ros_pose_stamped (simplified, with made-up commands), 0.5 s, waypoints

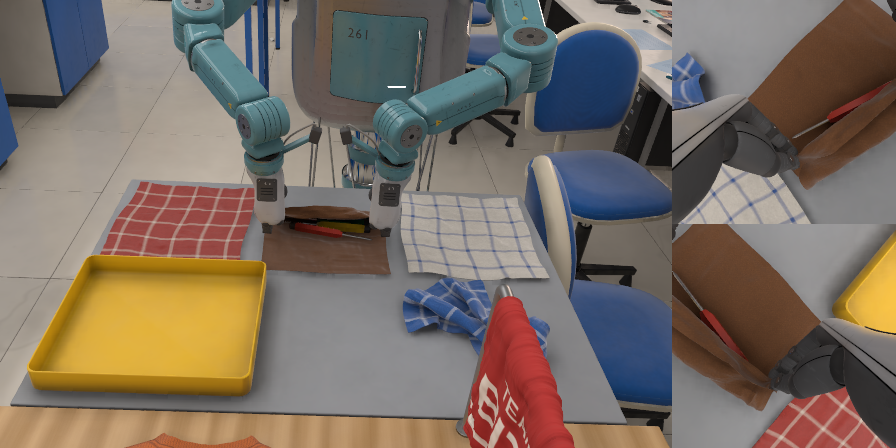R 505 -143 47, -67 -8 -74, 74 9 -67, 0, tips 14 44 124, 21 51 126, 4 51 126. L 484 43 48, -66 -8 -75, -74 -9 67, 0, tips 14 -39 125, 19 -51 126, 4 -48 126. Base. Camera 1446 62 685, -82 -8 -56, -13 99 5
right_pose: {position: {x: 0.5053, y: -0.1434, z: 0.0471}, orientation: {x: -0.617, y: -0.700, z: 0.270, w: 0.238}}
right_gripper: {position: 0.0000}
right_thumb: {thumb_x: 0.0135, thumb_y: 0.0436, thumb_z: 0.1242}
right_index: {index_x: 0.0212, index_y: 0.0514, index_z: 0.1260}
right_middle: {middle_x: 0.0040, middle_y: 0.0508, middle_z: 0.1255}
left_pose: {position: {x: 0.4837, y: 0.0432, z: 0.0481}, orientation: {x: 0.700, y: -0.619, z: -0.236, w: 0.268}}
left_gripper: {position: 0.0000}
left_thumb: {thumb_x: 0.0140, thumb_y: -0.0393, thumb_z: 0.1250}
left_index: {index_x: 0.0186, index_y: -0.0506, index_z: 0.1256}
left_middle: {middle_x: 0.0038, middle_y: -0.0482, middle_z: 0.1259}
base: {forward: 0.0000, left: 0.0000, turn_left: 0.000}

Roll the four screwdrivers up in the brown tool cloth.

right_pose: {position: {x: 0.5132, y: -0.1426, z: 0.0449}, orientation: {x: -0.615, y: -0.697, z: 0.278, w: 0.243}}
right_thumb: {thumb_x: 0.0176, thumb_y: 0.0639, thumb_z: 0.1154}
right_index: {index_x: 0.0197, index_y: 0.0357, index_z: 0.1188}
right_middle: {middle_x: 0.0041, middle_y: 0.0438, middle_z: 0.1220}
left_pose: {position: {x: 0.4977, y: 0.0451, z: 0.0470}, orientation: {x: 0.696, y: -0.615, z: -0.246, w: 0.276}}
left_thumb: {thumb_x: 0.0170, thumb_y: -0.0622, thumb_z: 0.1162}
left_index: {index_x: 0.0195, index_y: -0.0353, index_z: 0.1193}
left_middle: {middle_x: 0.0048, middle_y: -0.0408, middle_z: 0.1219}
base: {forward: -0.0001, left: 0.0002, turn_left: 0.000}
